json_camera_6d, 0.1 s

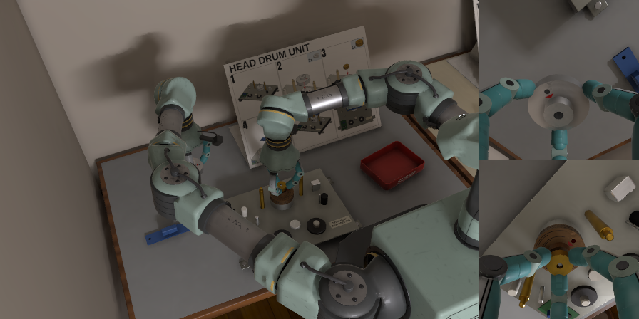R 104 63 1278, 9 69 72, 57 56 -60, 20, tips 0 -18 146, 16 10 146, -15 8 146. L -126 17 1327, 9 69 72, 18 70 -69, 56, tips 0 35 146, 31 -18 146, -33 -19 146. Base. Camera 1066, -9 -69 -72
{"right": {"position": [0.104, 0.063, 1.278], "rotation": [0.814, -0.469, 0.342, 0.573, 0.555, -0.603], "gripper": 0.020, "thumb": [0.000, -0.018, 0.146], "index": [0.016, 0.010, 0.146], "middle": [-0.015, 0.008, 0.146]}, "left": {"position": [-0.126, 0.017, 1.327], "rotation": [0.979, -0.192, 0.061, 0.180, 0.700, -0.691], "gripper": 0.056, "thumb": [0.000, 0.035, 0.146], "index": [0.031, -0.018, 0.146], "middle": [-0.033, -0.019, 0.146]}, "base": [0.000, 0.000, 0.000]}

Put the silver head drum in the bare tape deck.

{"right": {"position": [0.103, 0.062, 1.277], "rotation": [0.213, -0.722, 0.658, 0.973, 0.094, -0.211], "gripper": 0.005, "thumb": [0.000, -0.006, 0.140], "index": [0.001, 0.000, 0.138], "middle": [0.000, 0.001, 0.138]}, "left": {"position": [-0.132, 0.012, 1.317], "rotation": [0.940, -0.295, 0.172, 0.331, 0.659, -0.676], "gripper": 0.042, "thumb": [0.000, 0.023, 0.143], "index": [0.013, -0.008, 0.140], "middle": [-0.016, -0.009, 0.141]}, "base": [0.000, 0.000, 0.000]}
